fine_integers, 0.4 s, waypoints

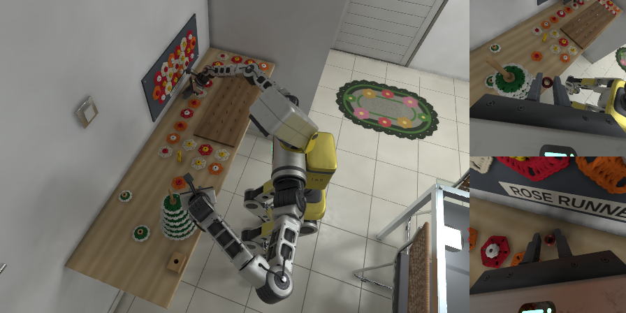R 585 -555 23, 68 19 -71, 26 -96 0, 28. L 379 201 314, 24 -66 -71, -94 -34 0, 22. Base. Camera 225 714 1288, 3 -57 -82, -100 -9 3
58499,-55510,2349,-27860,-3708,-11524,2840,37941,20095,31429,20942,-14665,8696,2171,0,0,0

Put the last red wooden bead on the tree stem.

58489,-55557,2204,-27873,-3734,-11526,2240,37933,20101,31430,20940,-14664,8697,1931,2,-1,3
